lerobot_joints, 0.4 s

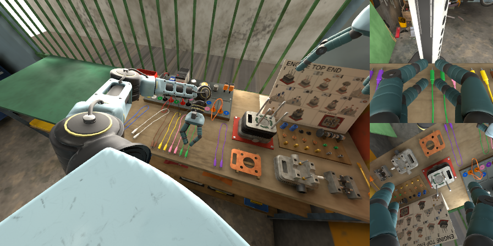R joints 126 -12 -126 23 -38 107 121, 548 -25 1228, 0 0 -100, 0 100 0, 112, tips 19 -66 131, 19 66 131, -19 66 131, -19 -66 131. L joints 66 55 -89 92 -56 101 149, 313 215 899, -75 -35 -56, -42 91 0, 10, tips 19 13 131, 19 -13 131, -19 -13 131, -19 13 131. Torso joints 709. Base. Head 43 54. Camera 108 52 1399, 43 40 -81, 68 -74 0
{"right_j1.pos": 125.9, "right_j2.pos": -11.6, "right_j3.pos": -126.4, "right_j4.pos": 23.4, "right_j5.pos": -37.7, "right_j6.pos": 107.3, "right_j7.pos": 121.4, "right_grip.pos": 100, "right_thumb_x.pos": 18.6, "right_thumb_y.pos": -65.9, "right_thumb_z.pos": 131.2, "right_index_x.pos": 18.6, "right_index_y.pos": 65.7, "right_index_z.pos": 131.2, "right_middle_x.pos": -18.6, "right_middle_y.pos": 65.7, "right_middle_z.pos": 131.2, "right_ring_x.pos": -18.6, "right_ring_y.pos": -65.7, "right_ring_z.pos": 131.2, "left_j1.pos": 66.2, "left_j2.pos": 55.5, "left_j3.pos": -89.0, "left_j4.pos": 91.6, "left_j5.pos": -55.9, "left_j6.pos": 100.5, "left_j7.pos": 149.4, "left_grip.pos": 9, "left_thumb_x.pos": 18.6, "left_thumb_y.pos": 13.0, "left_thumb_z.pos": 131.0, "left_index_x.pos": 18.6, "left_index_y.pos": -12.8, "left_index_z.pos": 131.3, "left_middle_x.pos": -18.6, "left_middle_y.pos": -12.8, "left_middle_z.pos": 131.2, "left_ring_x.pos": -18.6, "left_ring_y.pos": 13.3, "left_ring_z.pos": 131.3, "t1.pos": 708.7, "forward.pos": 0.0, "left.pos": 0.0, "turn_left.pos": 0.0, "pan.pos": 42.6, "tilt.pos": 53.7}

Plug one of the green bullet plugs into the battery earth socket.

{"right_j1.pos": 125.9, "right_j2.pos": -11.5, "right_j3.pos": -126.4, "right_j4.pos": 23.5, "right_j5.pos": -37.7, "right_j6.pos": 107.3, "right_j7.pos": 121.4, "right_grip.pos": 100, "right_thumb_x.pos": 18.6, "right_thumb_y.pos": -65.8, "right_thumb_z.pos": 131.2, "right_index_x.pos": 18.6, "right_index_y.pos": 65.7, "right_index_z.pos": 131.2, "right_middle_x.pos": -18.6, "right_middle_y.pos": 65.7, "right_middle_z.pos": 131.2, "right_ring_x.pos": -18.6, "right_ring_y.pos": -65.7, "right_ring_z.pos": 131.2, "left_j1.pos": 64.5, "left_j2.pos": 47.1, "left_j3.pos": -91.5, "left_j4.pos": 83.2, "left_j5.pos": -57.9, "left_j6.pos": 107.3, "left_j7.pos": 141.8, "left_grip.pos": 9, "left_thumb_x.pos": 18.6, "left_thumb_y.pos": 12.6, "left_thumb_z.pos": 131.3, "left_index_x.pos": 18.6, "left_index_y.pos": -13.8, "left_index_z.pos": 131.3, "left_middle_x.pos": -18.6, "left_middle_y.pos": -13.8, "left_middle_z.pos": 131.2, "left_ring_x.pos": -18.6, "left_ring_y.pos": 13.5, "left_ring_z.pos": 131.1, "t1.pos": 708.7, "forward.pos": 0.0, "left.pos": -0.1, "turn_left.pos": 0.0, "pan.pos": 42.6, "tilt.pos": 53.7}
